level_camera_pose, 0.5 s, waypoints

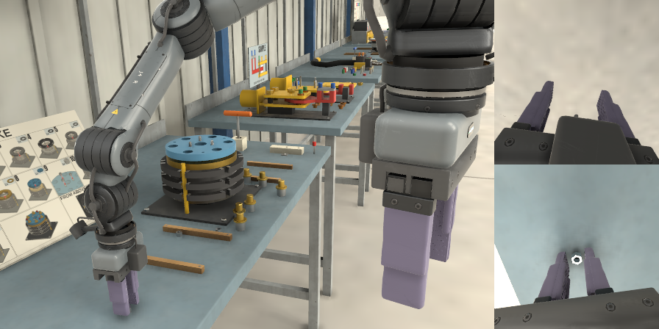R -237 503 738, 0 100 0, 26 0 96, 24. L 124 191 321, 0 100 0, 56 0 83, 64. Base. Camera 523, -1 32 95, 100 3 0
R441626435500600500526500596024 L531548330500600500556500583064 B500500500

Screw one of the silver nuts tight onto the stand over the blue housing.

R441627434500600500526500596009
